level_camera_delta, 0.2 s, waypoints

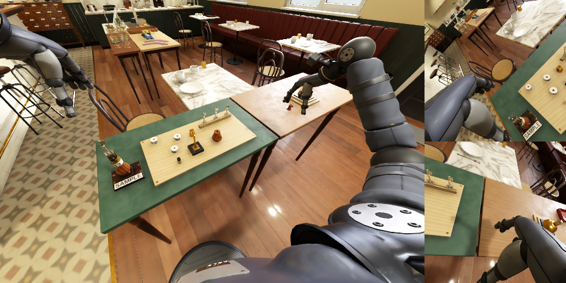R 337 329 500, -12 98 -19, -14 17 98, 96, tips 15 -12 123, 24 105 124, 6 106 125, -10 40 66, -21 39 60. L -292 162 282, 0 100 0, 30 0 -95, 96, tips 15 12 123, 21 -106 124, 4 -106 125, -13 -107 122, -28 -104 102. Base. Camera 1336, 0 74 67, 100 0 0

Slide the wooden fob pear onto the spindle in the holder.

R444514507495505501500t500500500i500500500m500500500r500500500l500500500 L500500500500500500500 B500500500
